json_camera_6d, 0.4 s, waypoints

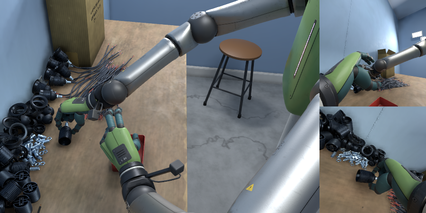R -296 74 995, -34 76 56, -92 -39 -3, 14, tips 9 27 123, 15 68 126, 6 45 63, -10 43 56, -22 42 51. L -88 48 816, -4 -36 93, 54 77 33, 69, tips 15 -5 124, 24 -89 125, 6 -89 125, -10 -40 66, -22 -39 60. Camera 714, 6 -79 -61
{"right": {"position": [-0.296, 0.074, 0.995], "rotation": [-0.191, 0.523, -0.831, -0.921, -0.387, -0.032], "gripper": 0.014, "thumb": [0.009, 0.027, 0.123], "index": [0.015, 0.068, 0.126], "middle": [0.006, 0.045, 0.063], "ring": [-0.010, 0.043, 0.056], "little": [-0.022, 0.042, 0.051]}, "left": {"position": [-0.088, 0.048, 0.816], "rotation": [0.840, -0.518, -0.163, 0.541, 0.774, 0.328], "gripper": 0.069, "thumb": [0.015, -0.005, 0.124], "index": [0.024, -0.089, 0.125], "middle": [0.006, -0.089, 0.125], "ring": [-0.010, -0.040, 0.066], "little": [-0.022, -0.039, 0.060]}}

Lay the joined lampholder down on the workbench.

{"right": {"position": [-0.296, 0.079, 0.999], "rotation": [-0.191, 0.523, -0.831, -0.921, -0.387, -0.032], "gripper": 0.000, "thumb": [0.013, 0.052, 0.115], "index": [0.018, 0.046, 0.119], "middle": [0.006, 0.045, 0.063], "ring": [-0.010, 0.043, 0.056], "little": [-0.021, 0.041, 0.051]}, "left": {"position": [-0.088, 0.049, 0.816], "rotation": [0.841, -0.515, -0.164, 0.539, 0.776, 0.327], "gripper": 0.070, "thumb": [0.015, -0.004, 0.124], "index": [0.024, -0.088, 0.125], "middle": [0.006, -0.089, 0.125], "ring": [-0.010, -0.040, 0.066], "little": [-0.021, -0.039, 0.059]}}
